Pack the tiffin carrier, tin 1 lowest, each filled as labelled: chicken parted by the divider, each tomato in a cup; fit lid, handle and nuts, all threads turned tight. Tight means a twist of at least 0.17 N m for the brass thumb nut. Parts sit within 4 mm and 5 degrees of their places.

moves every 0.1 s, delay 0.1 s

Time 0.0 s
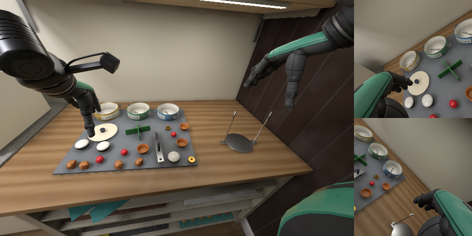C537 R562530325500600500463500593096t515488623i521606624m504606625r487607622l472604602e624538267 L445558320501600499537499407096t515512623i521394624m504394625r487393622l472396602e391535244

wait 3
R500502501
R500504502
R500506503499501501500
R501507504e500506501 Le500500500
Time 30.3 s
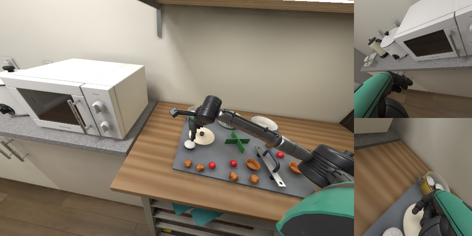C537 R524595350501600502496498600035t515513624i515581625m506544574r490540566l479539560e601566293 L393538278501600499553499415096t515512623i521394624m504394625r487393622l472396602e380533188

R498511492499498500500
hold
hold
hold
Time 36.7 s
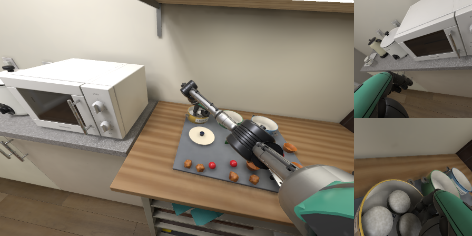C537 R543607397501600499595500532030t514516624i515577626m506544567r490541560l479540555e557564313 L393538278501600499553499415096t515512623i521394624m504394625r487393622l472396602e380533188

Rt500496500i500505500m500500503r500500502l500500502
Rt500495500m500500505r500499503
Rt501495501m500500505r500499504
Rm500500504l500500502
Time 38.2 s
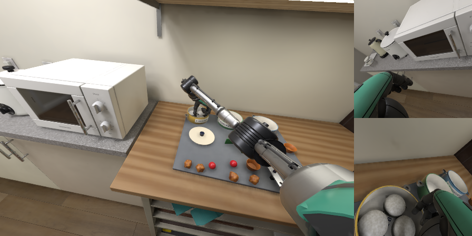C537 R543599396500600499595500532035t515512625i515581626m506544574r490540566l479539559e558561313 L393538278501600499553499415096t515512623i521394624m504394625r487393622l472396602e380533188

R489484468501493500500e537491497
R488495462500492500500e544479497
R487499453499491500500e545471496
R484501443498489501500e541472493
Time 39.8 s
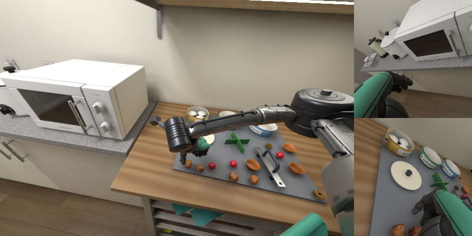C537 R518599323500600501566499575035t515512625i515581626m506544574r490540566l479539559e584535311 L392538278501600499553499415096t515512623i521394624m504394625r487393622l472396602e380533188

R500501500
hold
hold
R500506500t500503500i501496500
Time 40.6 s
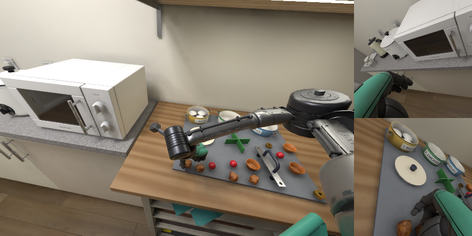C537 R518604323500600501566500575031t515515625i515578626m506544574r490540566l479539559e583537311 L392538278501600499553499415096t515512623i521394624m504394625r487393622l472396602e380533188

R500510500t500503500i500496500m500500499l500499500
R500505500t500499500i500502500m500500501l500500501
hold
hold
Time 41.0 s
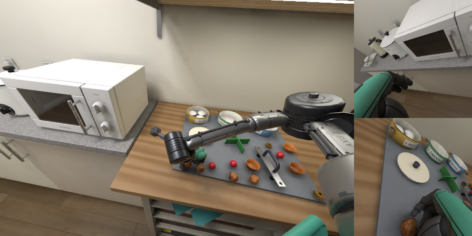C537 R518608323500600501566500575028t515517624i515576625m506544574r490541566l479539560e583539312 L392538278501600499553499415096t515512623i521394624m504394625r487393622l472396602e380533188

Rr500499500
hold
Rt500506500i500495500
Rt500511500i500489500
Rt500512500i500489500
Rt500511500i500489500
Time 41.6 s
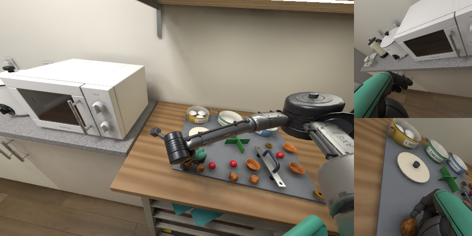C537 R518608323500600501566500575019t515523624i515571625m506544574r490540566l479539560e583539312 L392538278501600499553499415096t515512623i521394624m504394625r487393622l472396602e380533188

Rt500500499i500498500
Rt500502499i501496499m500500498r500501498l500500498
R500500500m500500497r500500497
Rt500507499i500493499m500500497r500500497l501500497
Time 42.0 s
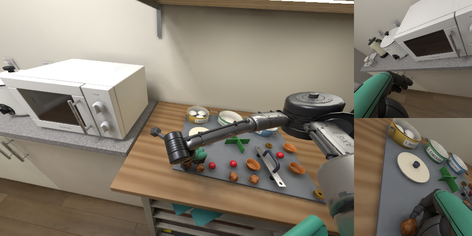C537 R518608323500600501566500575018t515523624i515569626m506544573r490540565l478539559e583539312 L392538278501600499553499415096t515512623i521394624m504394625r487393622l472396602e380533188

Rt500508499m500500497r500500497
Rm500500497l500501498
hold
R500498500t500506499r500501498l500501498
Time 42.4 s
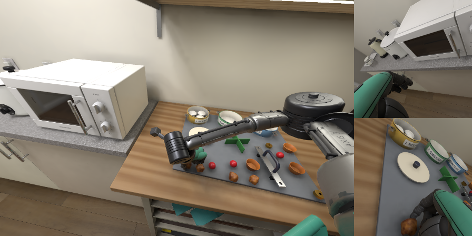C537 R518608323500600501566500575017t515524624i515568626m506544569r490540562l479540556e583539312 L392538278501600499553499415096t515512623i521394624m504394625r487393622l472396602e380533188

R501490501
R504480504501501500500
R513474515502504501500e517488492
R524473528503507501500e525486487
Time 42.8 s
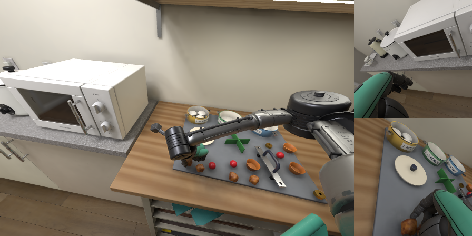C537 R519603324500600502567499574017t515524624i515568626m506544569r490541560l479541555e584538311 L392538278501600499553499415096t515512623i521394624m504394625r487393622l472396602e380533188

R534475540504510501500
R540479547504511501500
R542483550505511501500
R543487551505511501500
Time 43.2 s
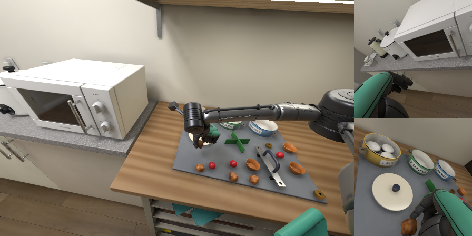C537 R533593341498600506576497565016t515524624i515568626m506544569r490541560l479541555e595534305 L392538278501600499553499415096t515512623i521394624m504394625r487393622l472396602e380533188

R543492551505512501500e517499487
R544496552505512501500e512499490
R544500552506512501500e507500494
R544502552506511501500
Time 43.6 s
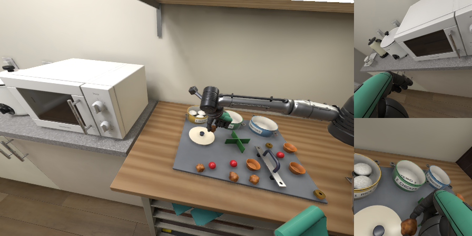C537 R551590361498599513586495551016t515524624i515568626m506544569r490541560l479541555e602534300 L393538278501600499553499415096t515512623i521394624m504394625r487393622l472396602e380533188

R544504552505511501500
R543502553505511501500
R543502553506512501500
R542502551506512501500e486500511
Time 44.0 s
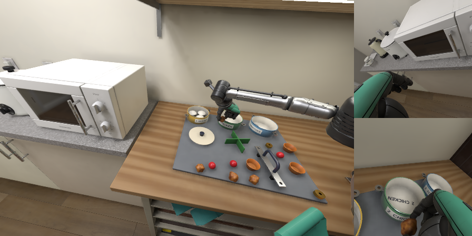C537 R569591382499598519593494537016t515524624i515568626m506544569r490541560l479541555e602534300 L393538278501600499553499415096t515512623i521394624m504394625r487393622l472396602e380533188

R539503546505510501500e484500512
R533502541505509501500e481501514
R524502531504507500500
R515501521503505500500
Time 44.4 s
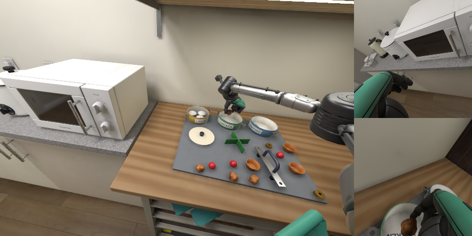C537 R584592400500597524597494523016t515524624i515568626m506544569r490541560l479541555e596535304 L392538278501600499553499415096t515512623i521394624m504394625r487393622l472396602e380533188

R507500511
hold
hold
hold
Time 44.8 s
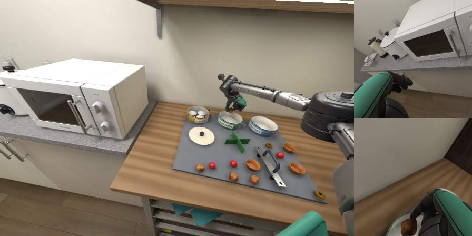C537 R587592404501597526598494520016t515524624i515568626m506544569r490541560l479541555e592536307 L392538278501600499553499415096t515512623i521394624m504394625r487393622l472396602e380533188

hold
hold
R499510501
R499520501
R499527501
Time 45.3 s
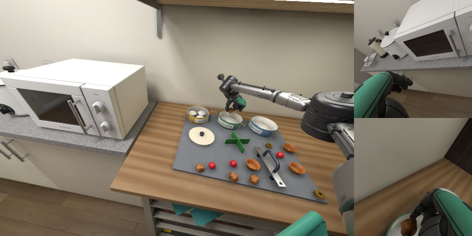C537 R587594404501596526598494520016t515524624i515568626m506544569r490541560l479541555e592536307 L392538278501600499553499415096t515512623i521394624m504394625r487393622l472396602e380533188

R499527501
R499523501
R500516500
R500508500
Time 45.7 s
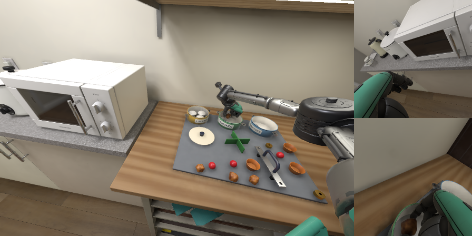C537 R586605404501597526598494520016t515524624i515568626m506544569r490541560l479541555e589541308 L392538278501600499553499415096t515512623i521394624m504394625r487393622l472396602e380533188

hold
R500500499
hold
hold
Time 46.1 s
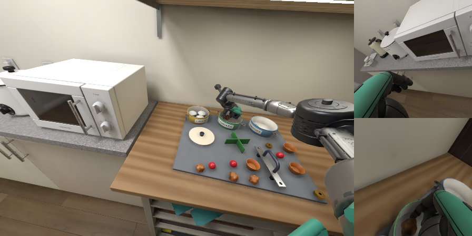C537 R586606404501596526598493520016t515525624i515568626m506544569r490541560l479541555e589541308 L392538278501600499553499415096t515512623i521394624m504394625r487393622l472396602e380533188

Rt500503499i501497499
Rt499500500i500499500
Rt500499500i500501500
Rt500498500i500502500
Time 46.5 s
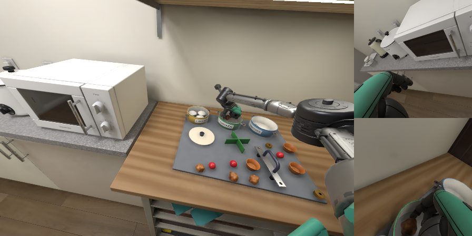C537 R586606404501596526598493520017t515524624i515568626m506544569r490541560l479541555e589541308 L392538278501600499553499415096t515512623i521394624m504394625r487393622l472396602e380533188

Rt500498500i500502500
Rt500497500i500503500
Rt500498500
Rt500501500m500500502r500500502l500500502
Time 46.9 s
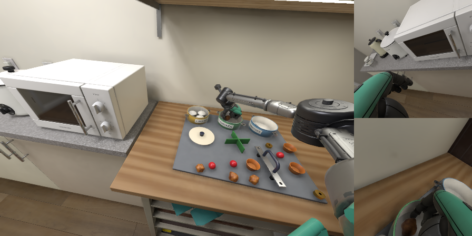C537 R586606404501597526598494520022t515521624i515572626m506544569r490541560l479541555e589541308 L392538278501600499553499415096t515512623i521394624m504394625r487393622l472396602e380533188

Ri500500499r500499503l500498503
Ri500499499m500500502r500498503l500499504
Rm500500502r500499503l500499503
Rm500500502
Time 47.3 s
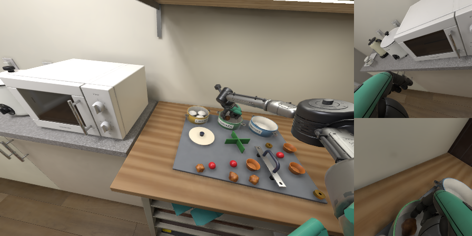C537 R586606404501596526598493520020t515522624i515572625m506544571r491540563l479539558e589541308 L392538278501600499553499415096t515512623i521394624m504394625r487393622l472396602e380533188

Rm500500502
R500498500m500500502r500501501
R500489500m500500502
R499478498e504489499
R494466490500499499500
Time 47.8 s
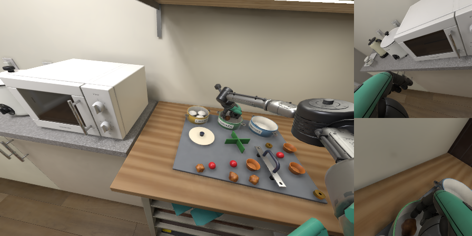C537 R586604404501596526598493520020t515522624i515572625m506543573r491540565l478539559e590539308 L392538278501600499553499415096t515512623i521394624m504394625r487393622l472396602e380533188

R487463479498497499500
R475473463497495500500
R467489450495494500500
R462499442494493499500
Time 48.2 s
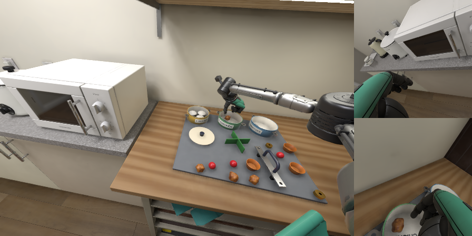C537 R581592397501597525597493524020t515522624i515572625m506543574r491540565l478539559e596535304 L393538278501600499553499415096t515512623i521394624m504394625r487393622l472396602e380533188

R460501441494492499500e515496487
R460501440494492499500
R460501440494493499500
R461503440493493499500
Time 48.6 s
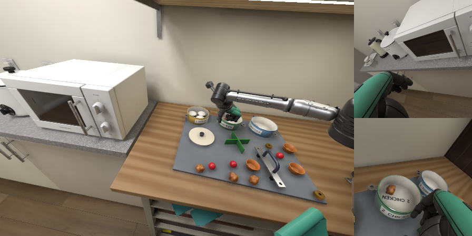C537 R566592374500598519594493534020t515522624i515572625m506543574r491540565l478539559e603535299 L392538278501600499553499415096t515512623i521394624m504394625r487393622l472396602e380533188

R460502441493493500500
R460502441493492500500
R460501440494492499500e491497509
R460501440494492499500e484496514
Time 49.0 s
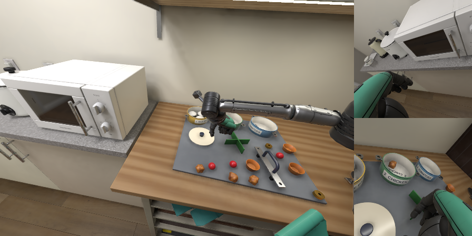C537 R550593351500599511590496543020t515522624i515572625m506543574r491540565l478539559e603536299 L392539278501600499553499415096t515512623i521394624m504394625r487393622l472396602e380533188

R461502441494493499500e477497518
R464504447494493500500e474495518
R470508455494494500500e473488517
R481514471e476487513
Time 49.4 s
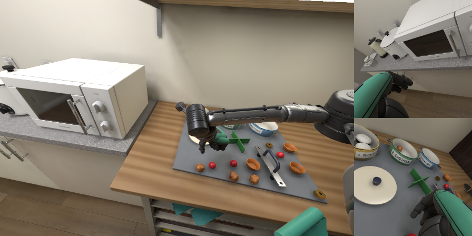C537 R535593328500600505585498553020t515522624i515572625m506543574r491540565l478539559e596533304 L393538278501600499553499415096t515512623i521394624m504394625r487393622l472396602e380533188

R491518485
R497514495499500500500
hold
hold
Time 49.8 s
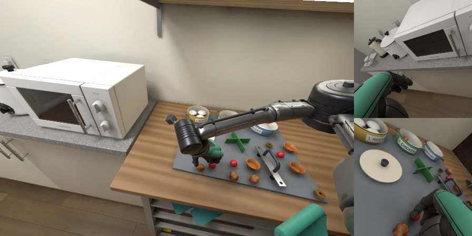C537 R529598320500600502583499555020t515522624i515572625m506543574r491540565l478539559e589530308 L393537278501600499553499415096t515512623i521394624m504394625r487393622l472396602e380533188

hold
hold
R500506500t500494500i500505500
R500512499499500500500
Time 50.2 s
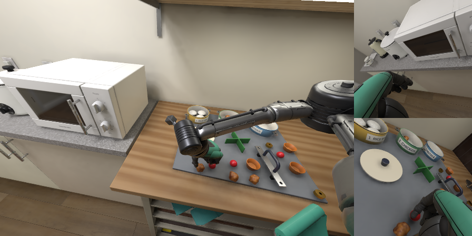C537 R529599320500600501583499555020t515522624i515572625m506543574r491540565l478539559e589531308 L393537278501600499553499415096t515512623i521394624m504394625r487393622l472396602e380533189

R500516499
R500516499
R501513500
R501510500
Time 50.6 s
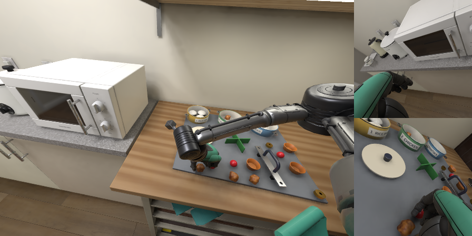C537 R529605319500600500583500555028t515517624i515577625m506543574r491540565l478539559e588533309 L393537278501600499553499415096t515512623i521394624m504394625r487393622l472396602e380533188

R500505500
hold
hold
hold
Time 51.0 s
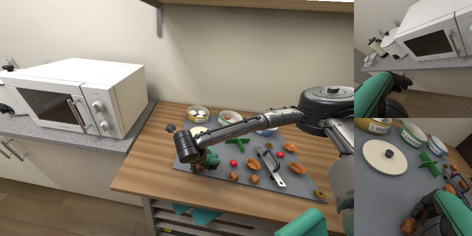C537 R529607319500600501583500555028t515517624i515577625m506543574r491540565l478539559e588534309 L393537278501600499553499415096t515512623i521394624m504394625r487393622l472396602e380533188

Rt500507500i500495500
Rt500513500i500489500
Rt500513500i500488500
Rt500512500i500489500
Rt500501499i500499499
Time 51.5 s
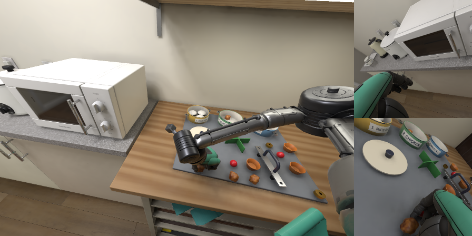C537 R529607319500600501583500555014t515527625i515568626m506543574r491540565l478539559e588534309 L393537278501600499553499415096t515512623i521394624m504394625r487393622l472396602e380533188

Rt501502499i501497499m500500498r499500498l501500498
Rt501502498m500500497r499500497
Rt501507499i501493499l501500497
Ri500494499m500500497r500501497
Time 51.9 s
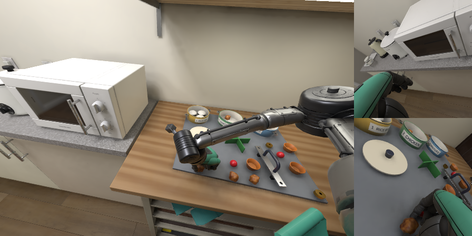C537 R529607319500600501583500555014t515527624i515568625m506544572r490540563l479539557e588534309 L393537278501600499553499415096t515512623i521394624m504394625r487393622l472396602e380533188

Rm500500497l500501498
Rt500506499
R500498500
R502489502
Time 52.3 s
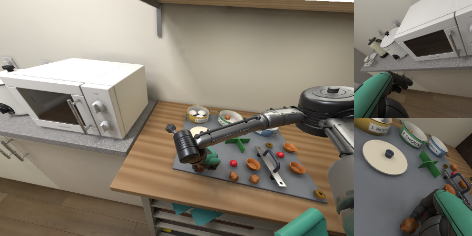C537 R529607319500600501583500555013t515528625i515567625m507544569r490541561l479540555e588534309 L393537278501600499553499415096t515512623i521394624m504394625r487393622l472396602e380533188

R506479507
R517475521498501500500e522488486
R529477536496502500500e531490479
R539481549494502500500e533495476
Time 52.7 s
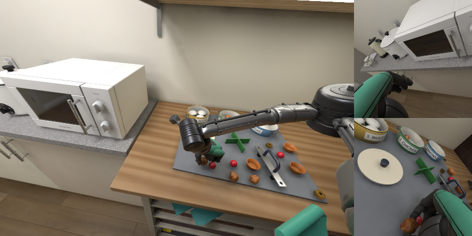C537 R534599325500600499584501555013t515528625i515567625m507543568r490541561l479540555e592532307 L393538278501600499553499415096t515512623i521394624m504394625r487393622l472396602e380533189

R544484555494502500500e528499478
R546487558494502500500e519501484
R546486559494503500500e512499489
R547489558494503499500e504499496
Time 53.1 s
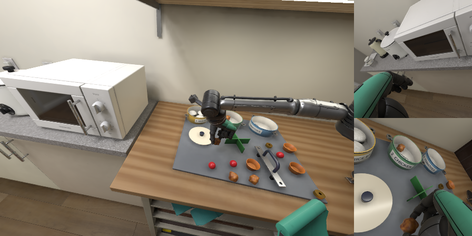C537 R554593349499599488586507551013t515528625i515567625m507543568r490541561l479540555e604530297 L393538278501600499553499415096t515512623i521394624m504394625r487393622l472396602e380533188

R547491558495502499500e497496502
R547497559495502499500
R546500559495502500500
R542503555495502500500
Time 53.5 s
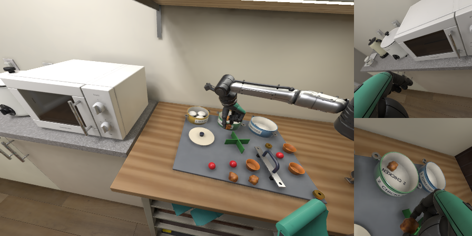C537 R570591369499598481587511548013t515528625i515567625m507543568r490541561l479540555e602530299 L392538278501600499553499415096t515512623i521394624m504394625r487393622l472396602e380533188

R537504548496502499500
R528504537498502499500
R519503525499501499500
R509501513
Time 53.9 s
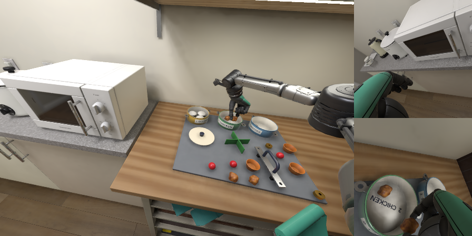C537 R584593385497597474588514545013t515528625i515567625m507543568r490541561l479540555e593531306 L392538278501600499553499415096t515512623i521394624m504394625r487393622l472396602e380533188

hold
hold
hold
hold
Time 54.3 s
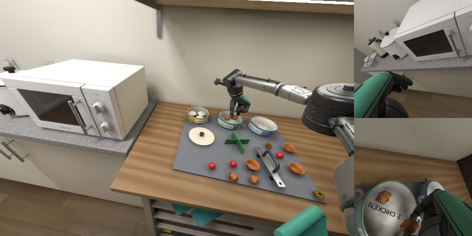C537 R585593387498597474588514545013t515528625i515567625m507543568r490541561l479540555e591532308 L392538278501600499553499415096t515512623i521394624m504394625r487393622l472396602e380533188

hold
hold
R499500500
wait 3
R500509501
R500519501
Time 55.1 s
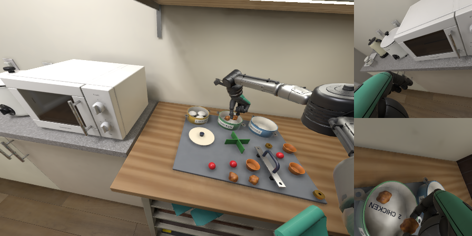C537 R585593388498597475588513545013t515528625i515567625m507543568r490541561l479540555e590532308 L392538278501600499553499415096t515512623i521394624m504394625r487393622l472396602e380533188

R500527500e495506505
R500527501500501500500
R500522500
R500515500
